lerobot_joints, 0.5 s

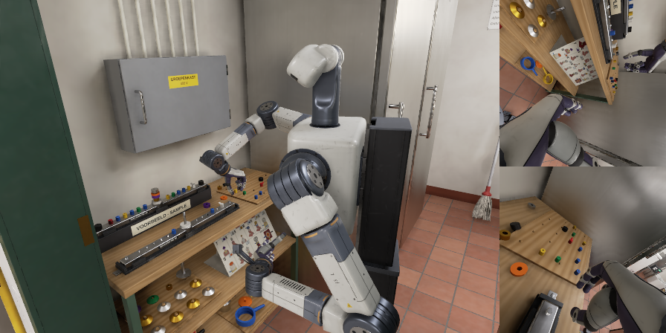R joints 99 36 -122 98 -93 106 -8, 486 -298 99, -4 -11 -99, -37 -92 12, 32, tips 15 23 124, 24 71 126, 6 71 126, -10 40 66, -22 39 59. L joints -36 7 -14 122 77 -64 45, 216 -46 53, -29 -92 26, -64 38 66, 96, tips 15 12 123, 21 -106 124, 4 -106 125, -13 -107 122, -28 -104 102. Torso joints 692. Base. Camera -86 813 662, 38 -86 -34, -92 -39 -4
{"right_j1.pos": 98.6, "right_j2.pos": 35.7, "right_j3.pos": -121.5, "right_j4.pos": 97.8, "right_j5.pos": -92.7, "right_j6.pos": 106.2, "right_j7.pos": -8.0, "right_grip.pos": 34, "right_thumb_x.pos": 14.8, "right_thumb_y.pos": 23.4, "right_thumb_z.pos": 124.4, "right_index_x.pos": 23.9, "right_index_y.pos": 70.5, "right_index_z.pos": 125.6, "right_middle_x.pos": 6.2, "right_middle_y.pos": 70.7, "right_middle_z.pos": 125.5, "right_ring_x.pos": -9.7, "right_ring_y.pos": 40.4, "right_ring_z.pos": 65.8, "right_little_x.pos": -21.6, "right_little_y.pos": 39.0, "right_little_z.pos": 59.4, "left_j1.pos": -35.7, "left_j2.pos": 7.3, "left_j3.pos": -14.4, "left_j4.pos": 121.8, "left_j5.pos": 77.1, "left_j6.pos": -64.2, "left_j7.pos": 44.7, "left_grip.pos": 100, "left_thumb_x.pos": 15.0, "left_thumb_y.pos": 12.0, "left_thumb_z.pos": 123.1, "left_index_x.pos": 21.1, "left_index_y.pos": -105.7, "left_index_z.pos": 124.2, "left_middle_x.pos": 4.0, "left_middle_y.pos": -106.2, "left_middle_z.pos": 125.3, "left_ring_x.pos": -12.6, "left_ring_y.pos": -106.9, "left_ring_z.pos": 121.5, "left_little_x.pos": -28.1, "left_little_y.pos": -104.4, "left_little_z.pos": 102.2, "t1.pos": 692.2, "forward.pos": 0.0, "left.pos": 0.0, "turn_left.pos": 0.0}

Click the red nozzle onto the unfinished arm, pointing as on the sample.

{"right_j1.pos": 97.1, "right_j2.pos": 42.8, "right_j3.pos": -121.2, "right_j4.pos": 93.6, "right_j5.pos": -86.9, "right_j6.pos": 107.0, "right_j7.pos": -0.7, "right_grip.pos": 34, "right_thumb_x.pos": 14.8, "right_thumb_y.pos": 23.6, "right_thumb_z.pos": 124.4, "right_index_x.pos": 23.7, "right_index_y.pos": 70.7, "right_index_z.pos": 125.6, "right_middle_x.pos": 6.5, "right_middle_y.pos": 71.2, "right_middle_z.pos": 125.6, "right_ring_x.pos": -9.7, "right_ring_y.pos": 40.4, "right_ring_z.pos": 65.7, "right_little_x.pos": -21.4, "right_little_y.pos": 39.0, "right_little_z.pos": 59.5, "left_j1.pos": -35.7, "left_j2.pos": 7.4, "left_j3.pos": -14.4, "left_j4.pos": 121.8, "left_j5.pos": 77.1, "left_j6.pos": -64.3, "left_j7.pos": 44.7, "left_grip.pos": 100, "left_thumb_x.pos": 15.0, "left_thumb_y.pos": 11.9, "left_thumb_z.pos": 123.1, "left_index_x.pos": 21.1, "left_index_y.pos": -105.6, "left_index_z.pos": 124.2, "left_middle_x.pos": 4.0, "left_middle_y.pos": -106.2, "left_middle_z.pos": 125.3, "left_ring_x.pos": -12.6, "left_ring_y.pos": -106.9, "left_ring_z.pos": 121.5, "left_little_x.pos": -28.2, "left_little_y.pos": -104.4, "left_little_z.pos": 102.2, "t1.pos": 692.3, "forward.pos": 0.0, "left.pos": 0.1, "turn_left.pos": 0.0}
